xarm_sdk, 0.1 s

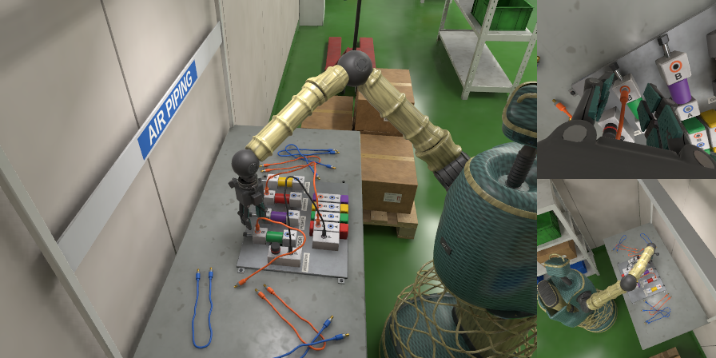R 804 -212 95, -4 6 -100, -90 -44 1, 50. Base. Camera 880 756 1078, -11 -76 -64, -98 17 -4
arm.set_servo_cartesian([804.1, -212.5, 95.3, 179.6, 4.1, -63.8])
arm.set_gripper_position(379)
base.move(0.0, 0.0, 0.0)

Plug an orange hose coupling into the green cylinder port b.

arm.set_servo_cartesian([803.7, -211.1, 96.2, 179.6, 4.1, -63.7])
arm.set_gripper_position(75)
